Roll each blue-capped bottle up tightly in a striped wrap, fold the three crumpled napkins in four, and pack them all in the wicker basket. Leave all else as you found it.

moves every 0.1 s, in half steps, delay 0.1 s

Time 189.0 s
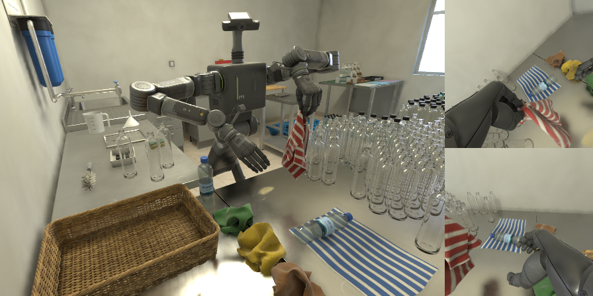C522 R532594447559579518535496406057t515511624i521583625m503583625r488583622l473586610e422536479 L576557470500600500463500593000t514459622i520448626m503450626r487453622l472451609e625516547

hold
hold
hold
hold
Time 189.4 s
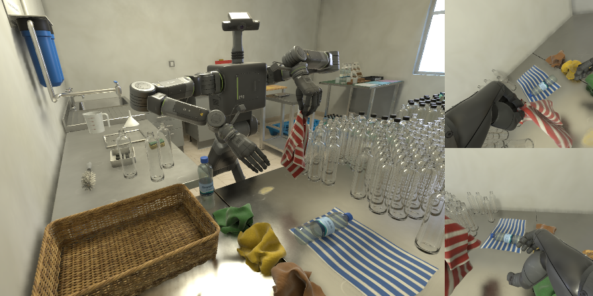C522 R532594447559579518535496406057t515511624i521583625m503583625r488583622l473586610e422536479 L576557470500600500463500593000t514459622i520448626m503450626r487453622l472451609e625516547

hold
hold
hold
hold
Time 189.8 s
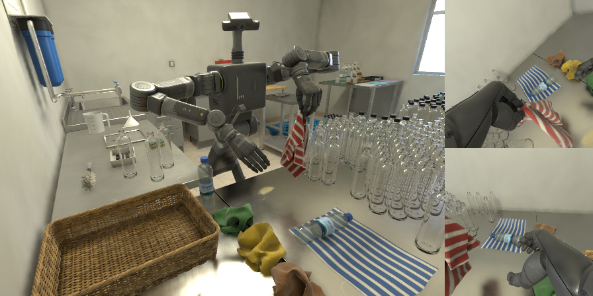C522 R532594447559579518535496406057t515511624i521583625m503583625r488583622l473586610e422536479 L576557470500600500463500593000t514459622i520448626m503450626r487453622l472451609e625516547

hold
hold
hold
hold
